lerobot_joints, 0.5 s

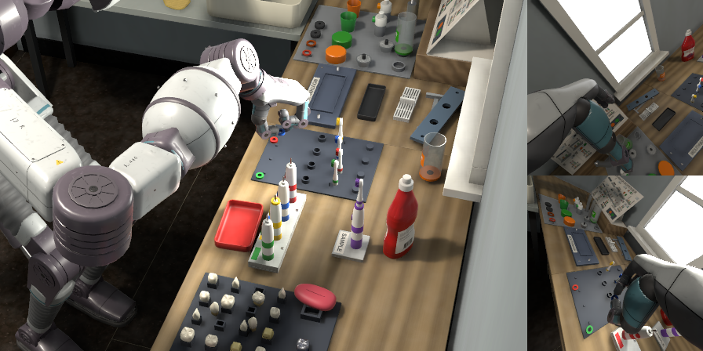R joints 118 18 -94 121 52 -63 52, 538 218 106, 0 0 -100, 53 85 0, 2, tips 24 40 134, 27 71 136, 9 55 84. L joints 20 66 56 113 77 -97 3, 513 653 318, 0 0 -100, -100 0 0, 119, tips 21 13 152, 30 -130 154, 6 -130 154. Torso joints 290. Camera 1278 -934 1269, -41 60 -68, 83 55 -2
{"right_j1.pos": 118.5, "right_j2.pos": 18.4, "right_j3.pos": -94.0, "right_j4.pos": 121.0, "right_j5.pos": 52.3, "right_j6.pos": -63.3, "right_j7.pos": 52.3, "right_grip.pos": 2, "right_thumb_x.pos": 24.1, "right_thumb_y.pos": 40.3, "right_thumb_z.pos": 133.8, "right_index_x.pos": 27.0, "right_index_y.pos": 71.1, "right_index_z.pos": 135.8, "right_middle_x.pos": 8.8, "right_middle_y.pos": 54.8, "right_middle_z.pos": 84.0, "left_j1.pos": 20.4, "left_j2.pos": 65.6, "left_j3.pos": 56.0, "left_j4.pos": 113.3, "left_j5.pos": 77.0, "left_j6.pos": -96.6, "left_j7.pos": 2.7, "left_grip.pos": 100, "left_thumb_x.pos": 21.4, "left_thumb_y.pos": 13.5, "left_thumb_z.pos": 151.9, "left_index_x.pos": 29.9, "left_index_y.pos": -129.6, "left_index_z.pos": 153.6, "left_middle_x.pos": 5.7, "left_middle_y.pos": -130.1, "left_middle_z.pos": 154.5, "t1.pos": 289.7}

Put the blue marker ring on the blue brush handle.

{"right_j1.pos": 122.1, "right_j2.pos": 30.0, "right_j3.pos": -92.0, "right_j4.pos": 121.8, "right_j5.pos": 59.8, "right_j6.pos": -60.7, "right_j7.pos": 45.3, "right_grip.pos": 0, "right_thumb_x.pos": 25.0, "right_thumb_y.pos": 43.7, "right_thumb_z.pos": 132.7, "right_index_x.pos": 27.4, "right_index_y.pos": 68.1, "right_index_z.pos": 134.4, "right_middle_x.pos": 8.8, "right_middle_y.pos": 54.8, "right_middle_z.pos": 84.0, "left_j1.pos": 20.3, "left_j2.pos": 65.6, "left_j3.pos": 55.9, "left_j4.pos": 113.4, "left_j5.pos": 76.9, "left_j6.pos": -96.7, "left_j7.pos": 2.7, "left_grip.pos": 100, "left_thumb_x.pos": 21.4, "left_thumb_y.pos": 13.5, "left_thumb_z.pos": 151.9, "left_index_x.pos": 29.9, "left_index_y.pos": -129.6, "left_index_z.pos": 153.6, "left_middle_x.pos": 5.7, "left_middle_y.pos": -130.1, "left_middle_z.pos": 154.5, "t1.pos": 290.0}
